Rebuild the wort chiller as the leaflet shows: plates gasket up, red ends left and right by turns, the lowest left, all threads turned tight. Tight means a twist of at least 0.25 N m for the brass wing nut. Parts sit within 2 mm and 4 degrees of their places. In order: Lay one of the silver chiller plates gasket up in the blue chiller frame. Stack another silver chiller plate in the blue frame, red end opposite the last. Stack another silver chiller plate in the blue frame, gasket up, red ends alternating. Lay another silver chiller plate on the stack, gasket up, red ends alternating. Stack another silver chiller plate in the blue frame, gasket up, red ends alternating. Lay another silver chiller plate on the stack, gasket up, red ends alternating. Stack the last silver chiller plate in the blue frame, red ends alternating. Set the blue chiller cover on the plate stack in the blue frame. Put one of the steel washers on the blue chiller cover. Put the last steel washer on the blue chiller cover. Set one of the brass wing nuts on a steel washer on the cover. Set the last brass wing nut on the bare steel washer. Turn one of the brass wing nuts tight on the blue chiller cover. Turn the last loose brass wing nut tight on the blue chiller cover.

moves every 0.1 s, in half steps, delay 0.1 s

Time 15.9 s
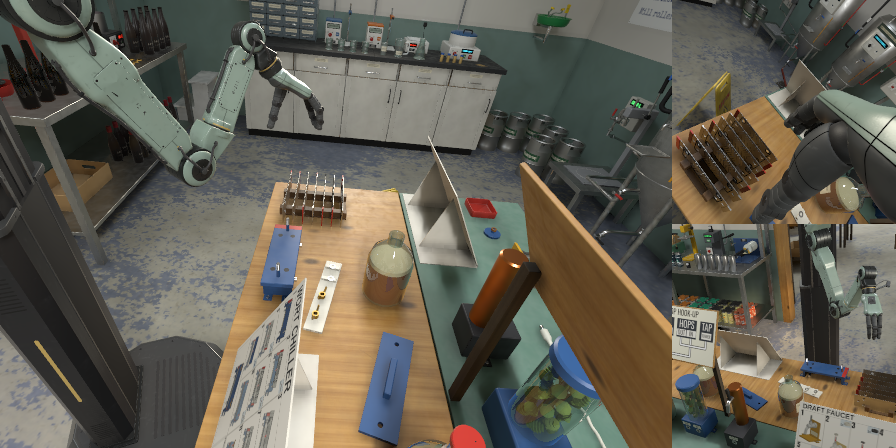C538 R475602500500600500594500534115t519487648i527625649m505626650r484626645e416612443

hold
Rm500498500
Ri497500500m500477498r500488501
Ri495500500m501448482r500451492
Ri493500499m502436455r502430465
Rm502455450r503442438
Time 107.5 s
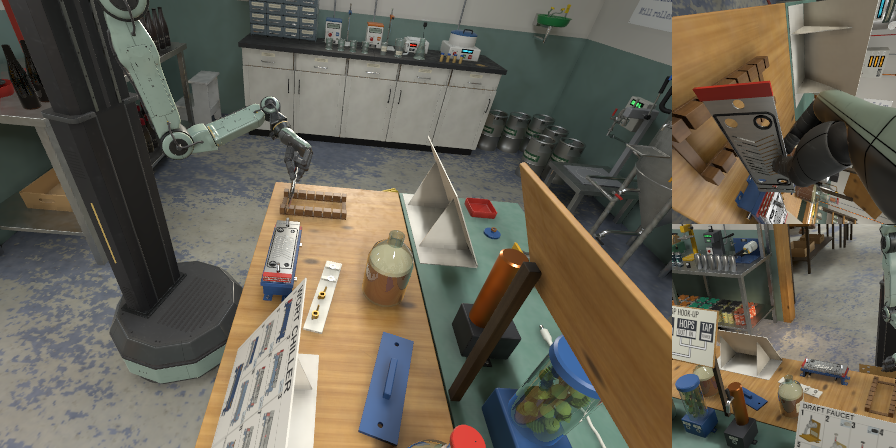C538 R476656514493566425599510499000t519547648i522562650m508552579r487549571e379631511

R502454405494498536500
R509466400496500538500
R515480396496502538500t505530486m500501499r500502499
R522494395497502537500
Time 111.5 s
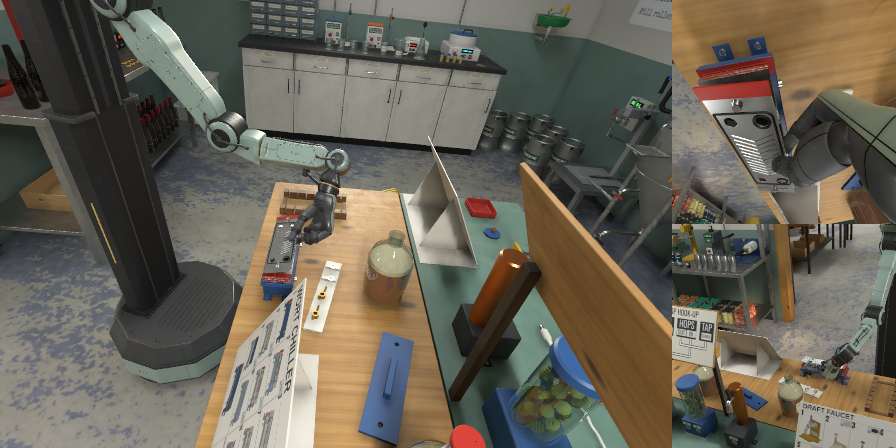C538 R483664437436526428541591497000t520547648i523564651m508554575r487552567e427611492

R500498500t500499500i499500500
R500498500499500498500i500500499
Rt500497500i500503499
Rt500494500i499509499m500498503r500498503
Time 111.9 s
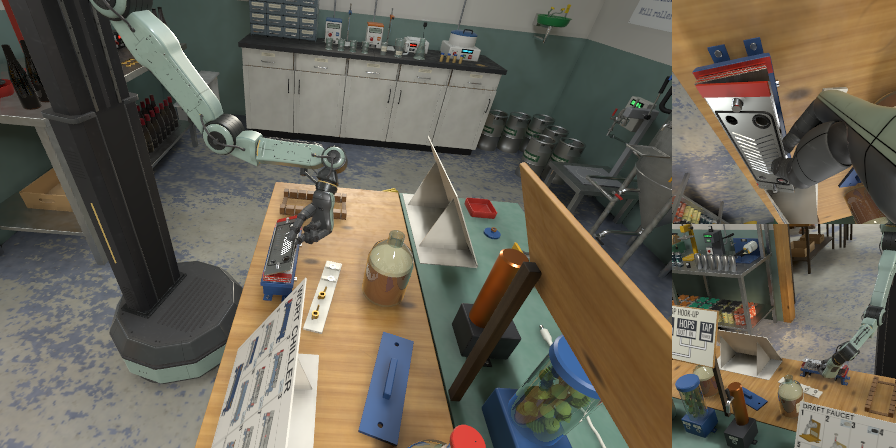C538 R483664437437529428545589496000t519545648i522565651m508554575r487552567e424613492

Rt500494500i499509498m500499505r500497507
Rt500497501i499507499m500499509r500497508
Rt500500501m500500508r500498507
R501502502r500499505
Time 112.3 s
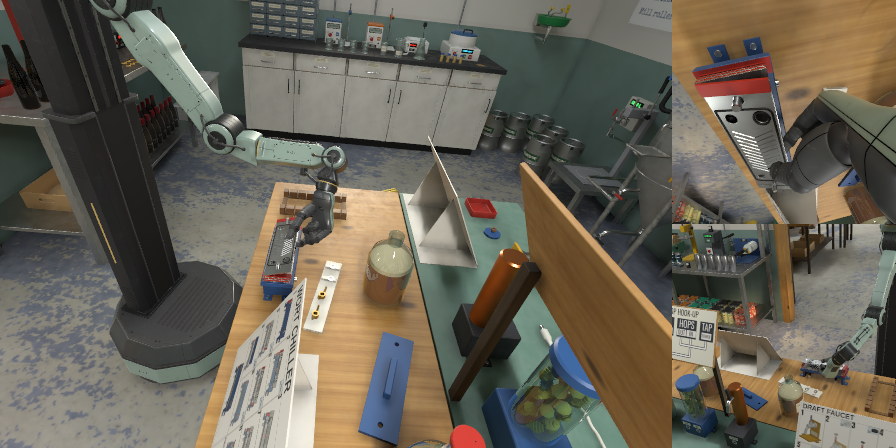C538 R483664437437529427545589496005t519539649i521573648m508553583r487549575e425613492

R506502501t500501500i499503501m500500503r500500504
R511500503m500500503
R519500504i499502502
R528496506501500497500t500504499i499503501m500500502
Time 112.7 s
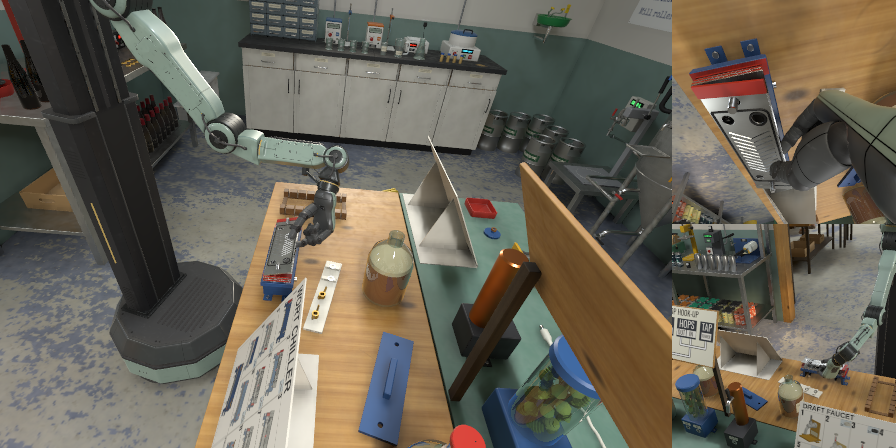C538 R486664437437528428545589496005t519540649i521576650m508552588r487548580e427611492

R531492504502504496500t501508498i501496499m500500498r500500497
R529488501505508490500t501505498i501497498m500500498
R525480494508514483500t500495500i500503500m500500499r500500499
R521476489511520479500t499483501i498511501m500500502r500500502
